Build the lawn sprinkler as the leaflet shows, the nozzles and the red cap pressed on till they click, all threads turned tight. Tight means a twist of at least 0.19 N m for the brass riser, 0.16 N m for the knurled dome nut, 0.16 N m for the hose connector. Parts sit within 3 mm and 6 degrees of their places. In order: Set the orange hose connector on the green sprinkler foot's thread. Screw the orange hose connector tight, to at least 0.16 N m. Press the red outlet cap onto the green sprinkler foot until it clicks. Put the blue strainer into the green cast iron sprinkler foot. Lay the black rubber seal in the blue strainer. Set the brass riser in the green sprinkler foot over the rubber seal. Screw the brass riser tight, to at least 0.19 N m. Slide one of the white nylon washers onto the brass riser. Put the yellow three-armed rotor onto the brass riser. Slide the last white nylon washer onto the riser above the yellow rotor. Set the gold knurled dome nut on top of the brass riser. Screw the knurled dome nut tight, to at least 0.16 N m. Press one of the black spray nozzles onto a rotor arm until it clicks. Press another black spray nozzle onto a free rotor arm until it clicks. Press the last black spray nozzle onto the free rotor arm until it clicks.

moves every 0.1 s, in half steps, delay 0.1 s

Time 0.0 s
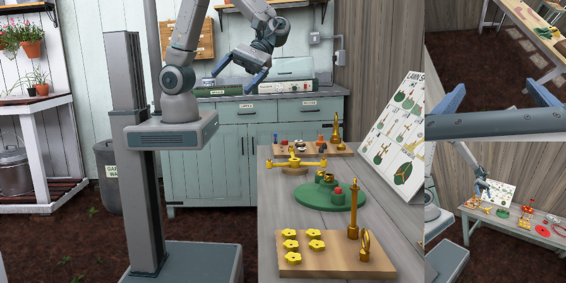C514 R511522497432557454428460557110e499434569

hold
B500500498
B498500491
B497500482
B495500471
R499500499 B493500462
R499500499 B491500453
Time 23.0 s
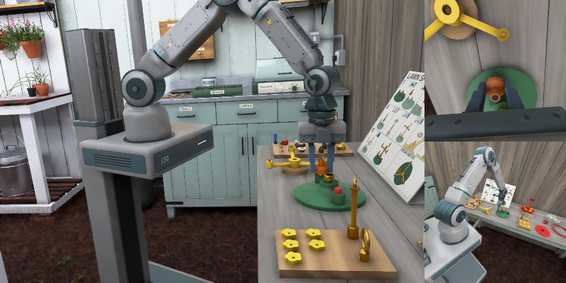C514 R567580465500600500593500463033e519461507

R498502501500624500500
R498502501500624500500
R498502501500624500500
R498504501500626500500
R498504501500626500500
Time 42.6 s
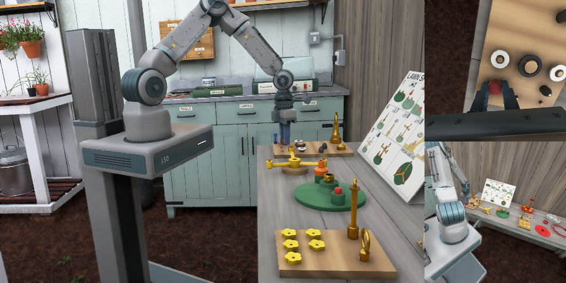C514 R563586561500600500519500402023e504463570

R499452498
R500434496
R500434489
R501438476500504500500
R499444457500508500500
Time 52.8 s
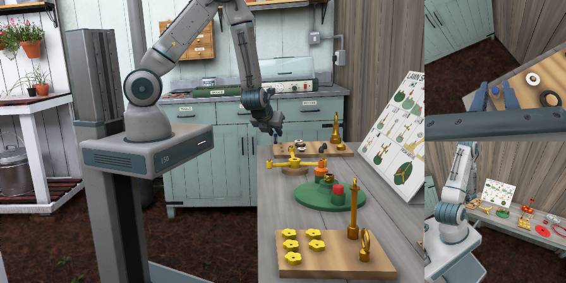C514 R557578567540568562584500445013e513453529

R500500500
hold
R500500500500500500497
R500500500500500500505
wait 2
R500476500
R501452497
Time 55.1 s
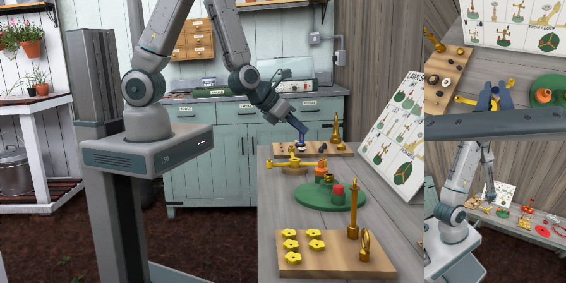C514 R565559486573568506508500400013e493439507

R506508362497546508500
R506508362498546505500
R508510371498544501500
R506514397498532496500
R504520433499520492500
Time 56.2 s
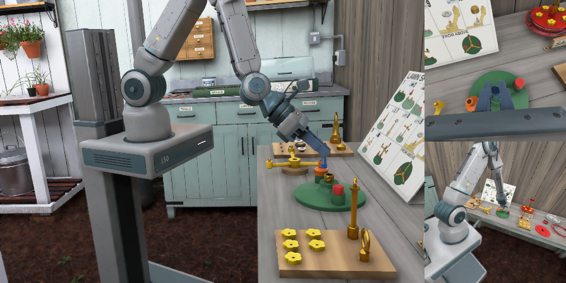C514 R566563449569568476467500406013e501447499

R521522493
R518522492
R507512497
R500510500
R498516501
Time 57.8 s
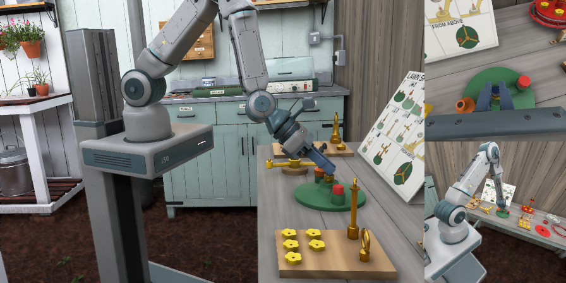C514 R569574448569568476467500406026e510455497

hold
hold
hold
R492478501
R485458511500498500500
R484448539501492502500
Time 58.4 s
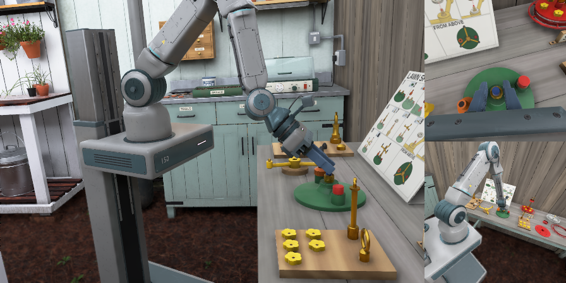C514 R568570449570568476467500406027e507452498

R491458571501484502505
R502470601500476500500
R506480619499470498503
R507490628499468498500
R507496628502468499504
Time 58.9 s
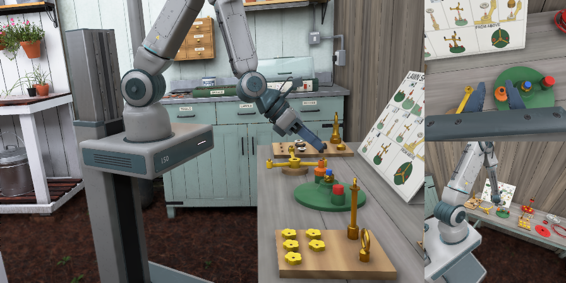C514 R568563474573567490488499401035e499443507

R506500626502468499500
R506500626500466500503
R505500628500466500500
R506500630502468499503
R505500628502468499500
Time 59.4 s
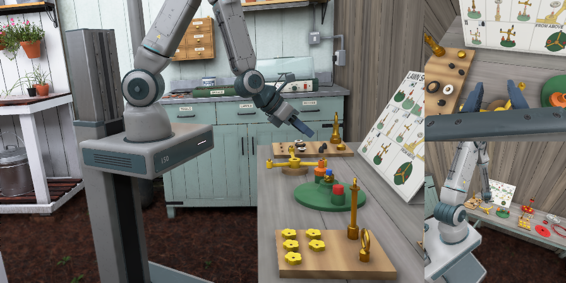C514 R569563506573567512516500401045e498441516

R502500627500468500503
R502506627500468500500
R503514625501468502503
R505532613501472502500
R506546595501476497500
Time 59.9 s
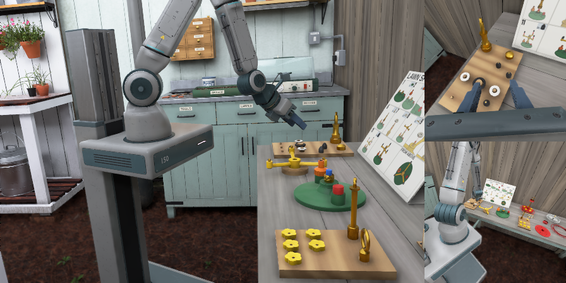C514 R570566538567568531542500409051e501443525

R505556563501484497500
R507554532
R504534509
hold
hold
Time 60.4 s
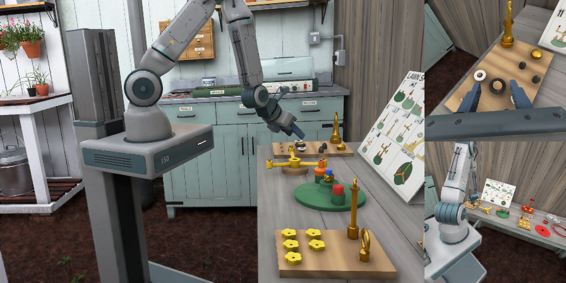C514 R571576547565567536548500413051e511451530

hold
hold
hold
R510514502
R519530505
R523538508
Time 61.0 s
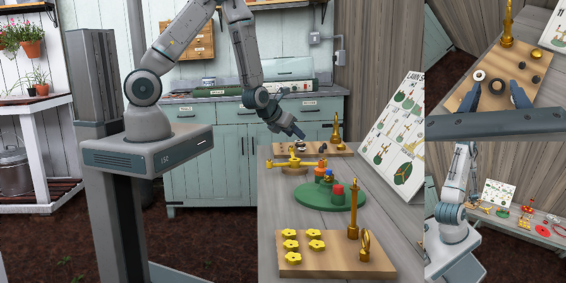C514 R573579547565567536548500413051e513454531

R518532507
R513522505
R508514503
hold
hold
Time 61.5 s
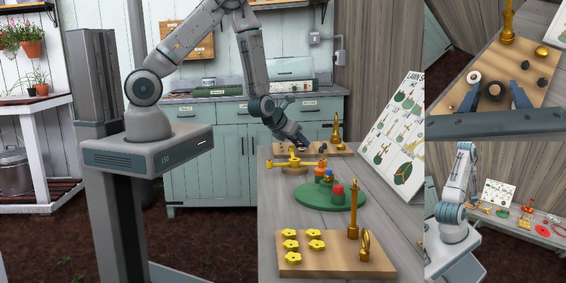C514 R576584548565567536548500412051e518459532

R500500500502500499481
hold
R500500500500500500500
R500500500500500500493
hold
R499500498500500500504
hold
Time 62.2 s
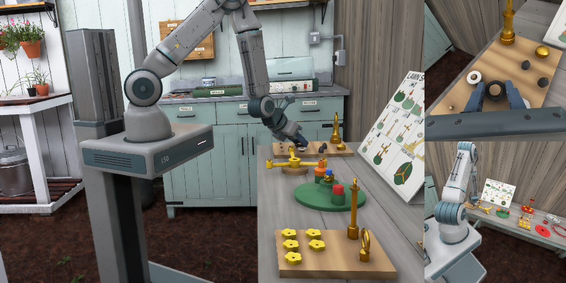C514 R576584548565567536548501413037e518459532

hold
R500500500
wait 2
R499478494
R498456481
R493450444500504500500
R489460404500506500500
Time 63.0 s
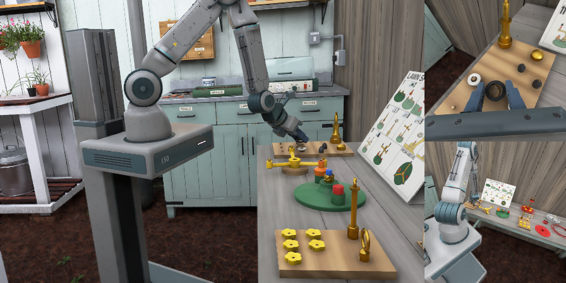C514 R576577544566567536548500412037e513454528

R488466377500508500500
R489468368500510500500
R486474367500510500500e477484440
R487480368500510500500e482490443
R487482368500510500500
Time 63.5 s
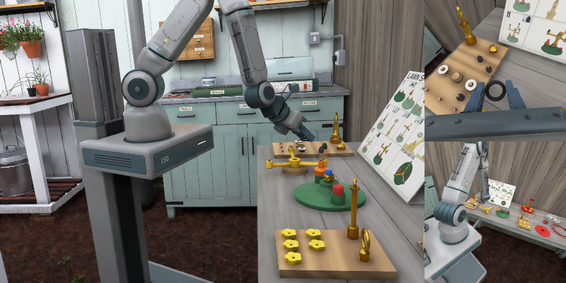C514 R572570511568567530540501409037e507449511

R488482366498510501500
R486482367498510501500
R486482367500510500500
R486488367500510500500
R486494367500510500500
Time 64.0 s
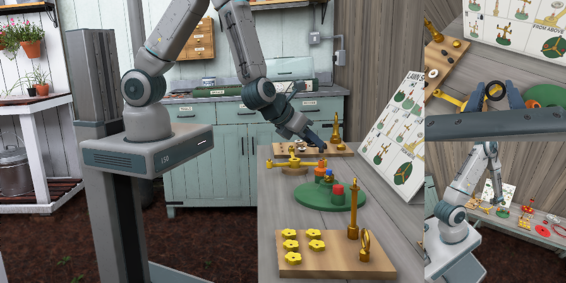C514 R569566477570567524532501405037e503449496

R487498368500510500500e504524448
R488500375500508500500e507528449
R490508400500508500500e507528456
R492514431e507526466
R497512467
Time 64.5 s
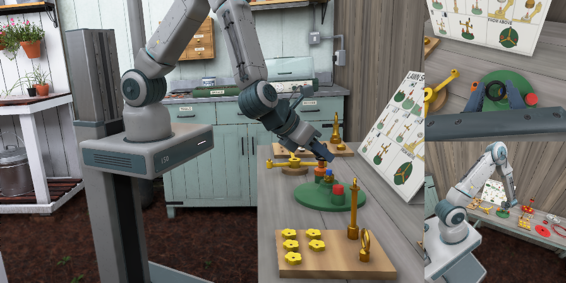C514 R566567450572567520526501403037e504455484

hold
hold
hold
hold
R512512503
R521526508
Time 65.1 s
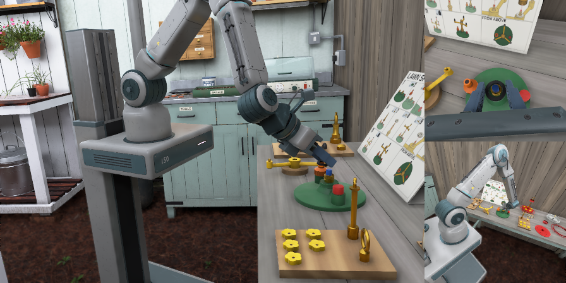C514 R566568448572567520526501403037e505457483

R518534507
R508530503
R500522500
R500518500
R500512500
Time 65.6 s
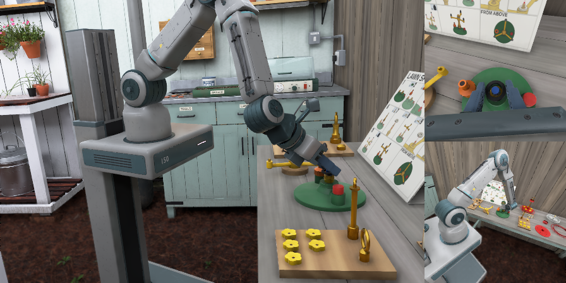C514 R569575450572567520526501403037e509462481

hold
hold
R499500498
R499496498
hold
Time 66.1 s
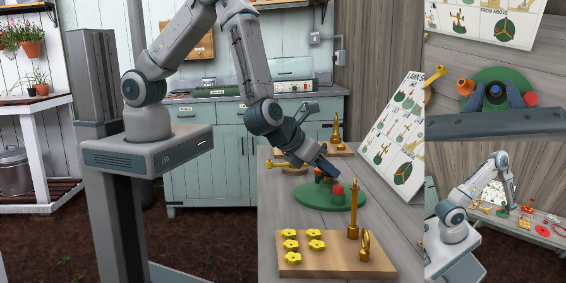C514 R569575449572567520526501403037e509461481

R499498498
R499504498
R500506500
R500504500
R500502500
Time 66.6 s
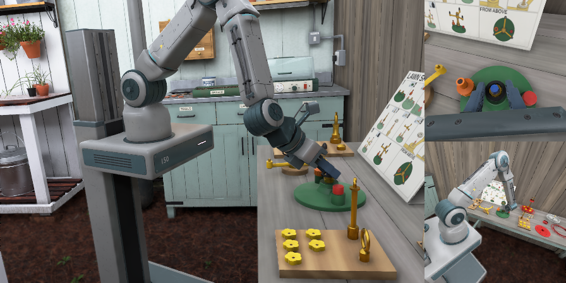C514 R569576449572567520526501403037e509462481

hold
hold
R500512500
R498522501
R498518501
R500506500
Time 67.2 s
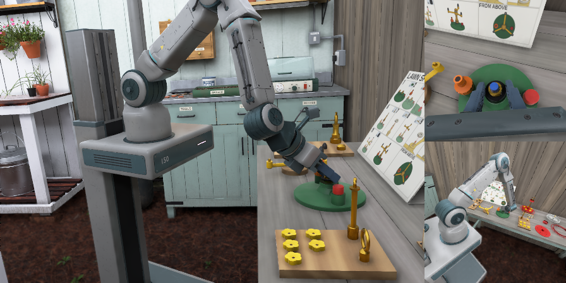C514 R569579449572567520526501403037e510464480

hold
hold
R500500500500500500512
hold
hold
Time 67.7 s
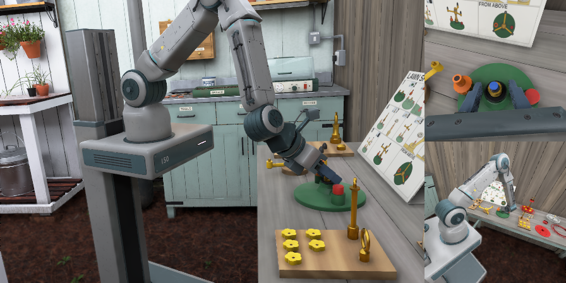C514 R569579449572567520526501403049e510464480

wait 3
R494474501
R489448500498498501500
R494428516487490499500
R505430537470478496500
R525444574450460491500e484448574
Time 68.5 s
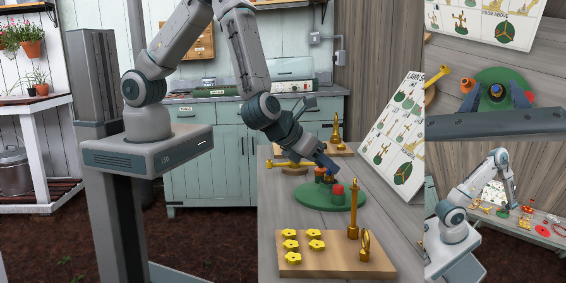C514 R568568451571568519530495405049e504454487

R542464602436444488500
R551478619430434489500
R552484621429430491497
R550486622432428494500
R551488624433428496500
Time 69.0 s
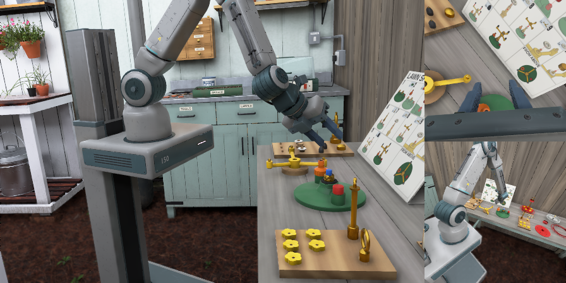C514 R579560478569571516568446449046e503446507

R550488622433426501500
R549488620434424504500e500494576
R547490615439424511500e506502576
R544494612442424516497e513512586
R542496608447422523497e523526603
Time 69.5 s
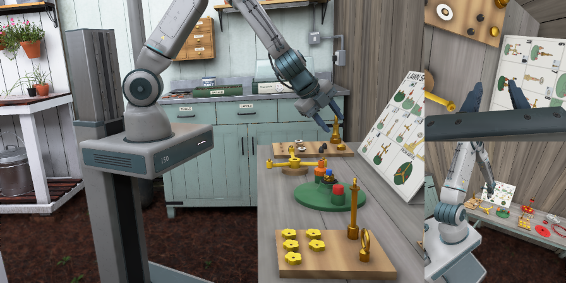C514 R591558508554583515576444534046e504446526

R540496609449420528500e529544614
R538496610453416533500e535558607
R537494612457410538500
R538492614465406539500
R541490615472402536500
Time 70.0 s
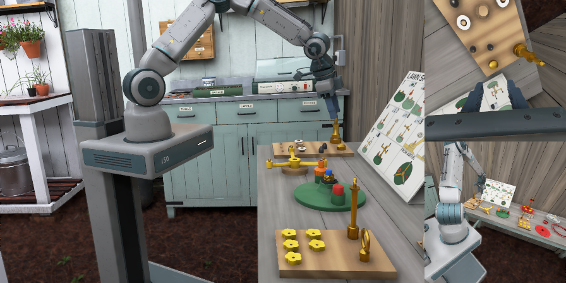C514 R601556537520598506534487593043e514461550

R536496598481416528500
R528508571491438519500
R517514540498466510500
R507508517500486504500
hold
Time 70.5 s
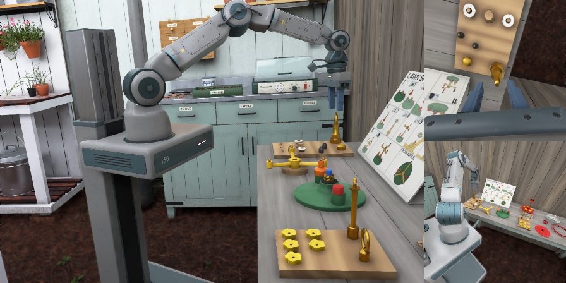C514 R608558556499600500480500598043e524475553

hold
R500500500501500497500
hold
R500504500
R502524499
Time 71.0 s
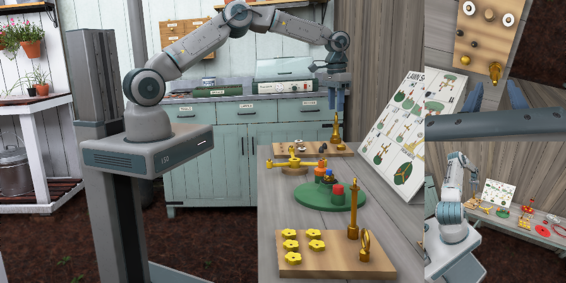C514 R608557556500600500479500598043e524475553

R502544499
R502552499e510524509
R502548499e510524509
R500544500e509520507
R500540500e508516503
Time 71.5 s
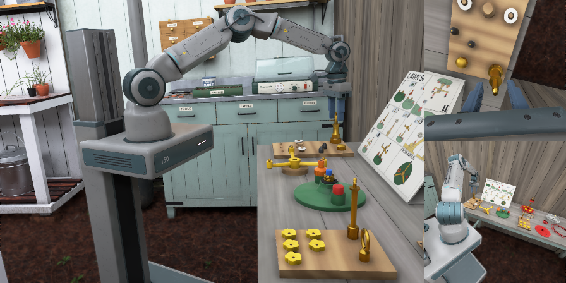C514 R609568556500600500479500598043e526480554

R500530500e505512502
R500516500e503508501
R500506500
hold
R500500500500500500460
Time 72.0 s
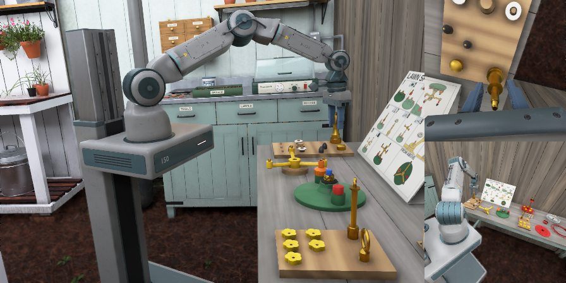C514 R609574556500600500479500598043e527482555

R498500501500500500460
R498500501500500500473
hold
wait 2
R498476494500498500500
R493456483500492500500
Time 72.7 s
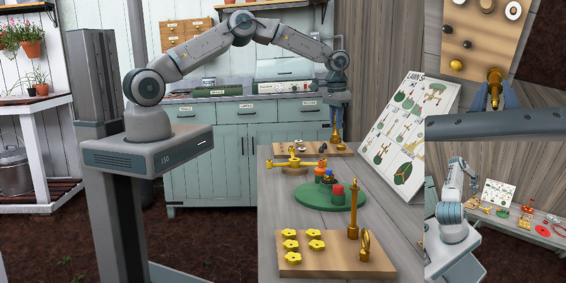C514 R609573556500600500479500598025e527481555

R479452446500472500500
R461468410500452500500
R453478385500442500500
R451478380500438500500e477438436
R450480378498436501500e478446433
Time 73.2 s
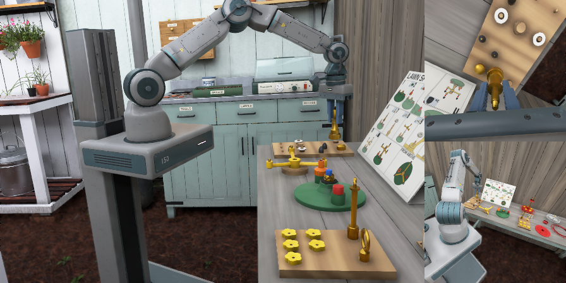C514 R601565538501600500447500585025e521466543

R449482376498434501500e478450429
R447482377500434500500e477454425
R448480379500434500500
R448480379498434501500
R450480378498434501500
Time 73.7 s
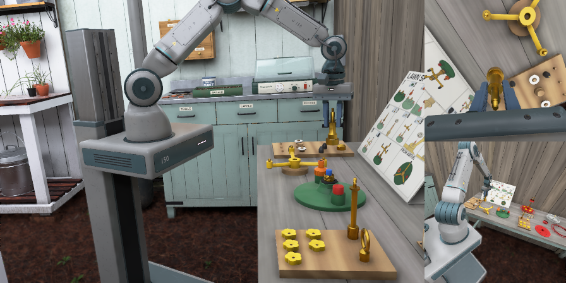C514 R588561507501600501410500543025e515455524

R450482378500436500500
R450482378500436500500
R448482379498434501500e471484432
R448480379498434501500e472488434
R448480379500436500500e469492433
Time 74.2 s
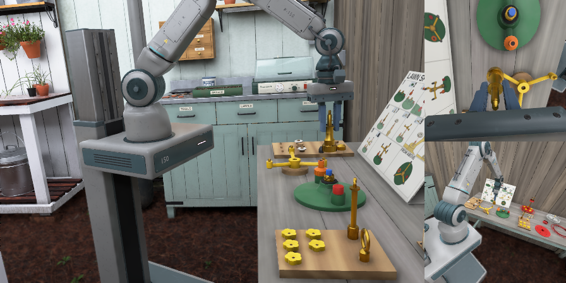C514 R575557476500600501401500486025e507450505

R449484382500438500500e471496432
R461498408500450500500e481502445
R474510439500466500500e492506462
R487512471500482500500
hold
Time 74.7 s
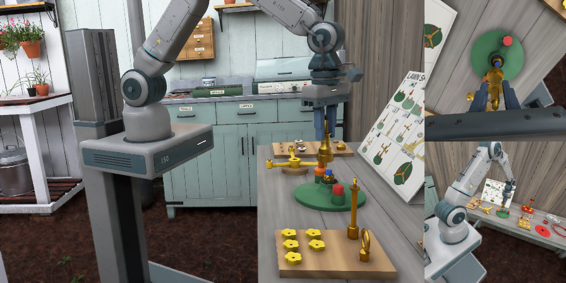C514 R565556452500600501415501447025e503450492

hold
hold
hold
R509506490
R514514481
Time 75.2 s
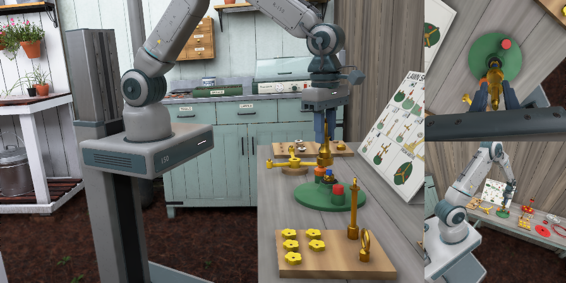C514 R565556452500600501416501446025e504451492

R512516482501500502500
R503510492
R500512500
R498522501
R500526500
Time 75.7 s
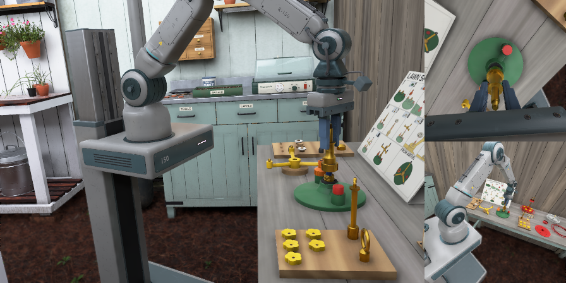C514 R567561449499600501416500445025e506454490

R500520500
hold
hold
hold
hold
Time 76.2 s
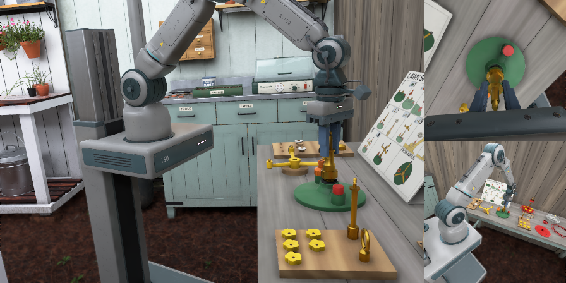C514 R567564449499600501416500446025e507455489

hold
R500502500500528500500
R500502500500560500500
R500502500500592500500
R500502500498610501500e521506534
R500502500499620503500
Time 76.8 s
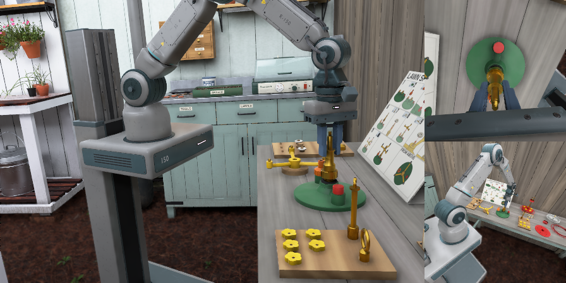C514 R567564449500600501400500500025e510456493

R500502500501622502500
R498502501501622502500e526512535
R498502501501622502500
R498502501501624502500
R498502501502624504500
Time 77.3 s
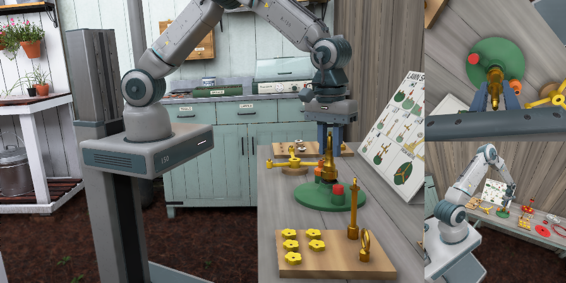C514 R567564449501600501452500588025e515458502

R498502501502622504500e528522534
R498502501501622502500
R499502503501622502500
R499502503501622502500
R499502503501622502500e525526533
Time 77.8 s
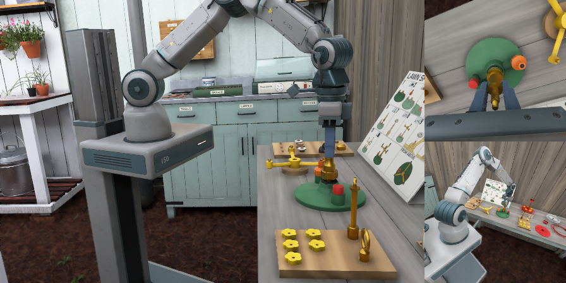C514 R567564449500600501555500584025e521463510

R499502503501624502500
R499502503501624502500
R499502503501622502500e523530529
R499502503501622502500
R499502503501622502500
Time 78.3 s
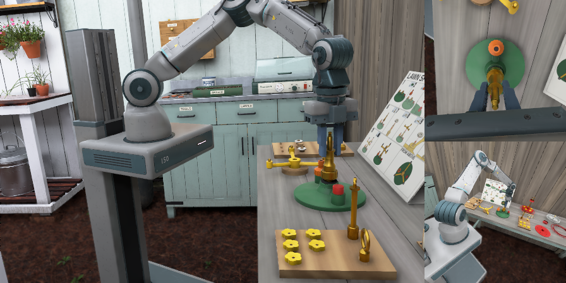C514 R567564449500600501600500491025e527470517

R499502503499622503500e523534527
R499502503499622503500
R499502503499622503500
R499502503501624502500e519538520
R499502503501624502500
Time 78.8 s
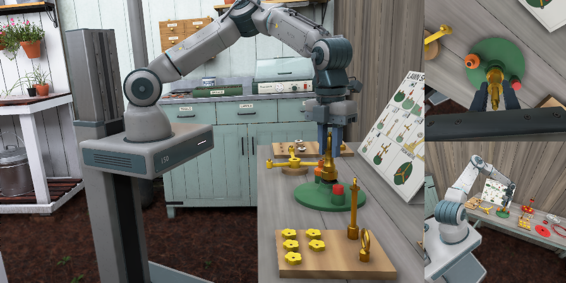C514 R567564449500600501539500408025e531477524

R499502503501622502500
R501502502501622502500e516534513
R501502502501620502500
R501502502501606502500
R501502502500586500500e510524509
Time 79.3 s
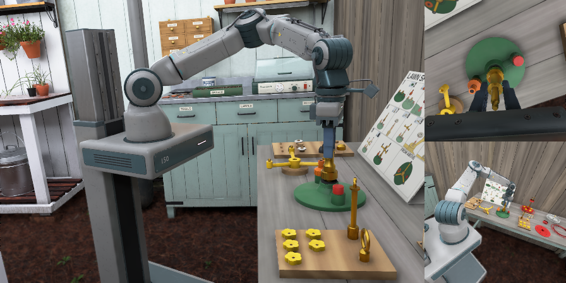C514 R567564449500600501441501419025e535485527

R500502500500550500500
R500502500500520500500
hold
hold
R500498500
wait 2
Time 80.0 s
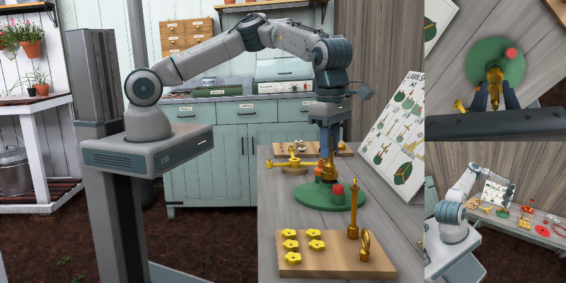C514 R567564449500600501424501435025e536487528

hold
R500500500500470500510
R500504500500438500500
R500504500500406500500e493480490
R500502500502386499500
R498500501502376499500e487472486
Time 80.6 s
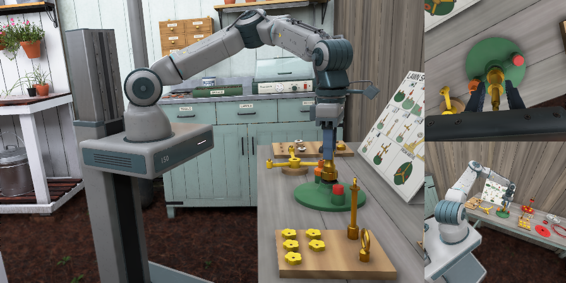C514 R567565449499600501473501404035e534483526

R497498499502374499500
R500498500500374500500
R502498499501374497500e484468483
R500500500501376497500
R500500500502376499500
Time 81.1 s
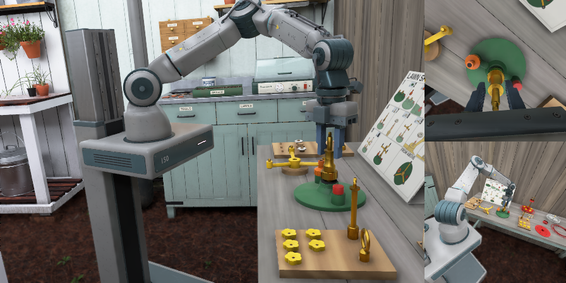C514 R567565449500600501574501433035e530475521

R500498500500374500500
R499498498499374498500e481470476
R498498501501374497500
R498500501502374499500
R500500500500374500500e479476472
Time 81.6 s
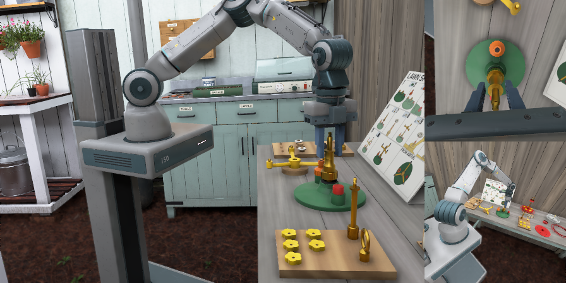C514 R567565449500600501593500536035e525467514

R502500499500376500500
R501498502502376499500
R499498498501374497500e478478470
R499498498501374497500
R501500502499374498500
